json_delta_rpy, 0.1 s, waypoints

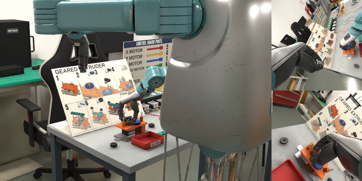R 489 -78 76, 0 0 -100, 97 24 0, 29, tips 15 25 124, 21 69 126, 4 69 125. L 547 106 317, 0 0 -100, -71 71 0, 8, tips 15 -31 125, 22 -55 126, 4 -53 125. Base. Camera -515 912 581, 67 -69 -26, -71 -70 2

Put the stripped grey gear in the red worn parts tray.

{"right": {"position": {"x": 0.2, "y": 0.0, "z": 0.5}, "grip": 0.26, "thumb": {"thumb_x": 0.0, "thumb_y": 3.0, "thumb_z": 0.0}, "index": {"index_x": 0.0, "index_y": -3.0, "index_z": 0.0}, "middle": {"middle_x": 0.0, "middle_y": -3.0, "middle_z": 0.0}}, "left": {"position": {"x": 0.4, "y": 0.3, "z": -0.5}, "rotation": {"roll": 0.1, "pitch": 0.2, "yaw": 0.0}, "grip": 0.00, "thumb": {"thumb_x": 1.1, "thumb_y": -8.6, "thumb_z": -2.2}, "index": {"index_x": -0.8, "index_y": 7.5, "index_z": -2.7}, "middle": {"middle_x": 1.0, "middle_y": 2.1, "middle_z": -0.6}}, "base": {"forward": -0.2, "left": -0.1, "turn_left": 0.0}}
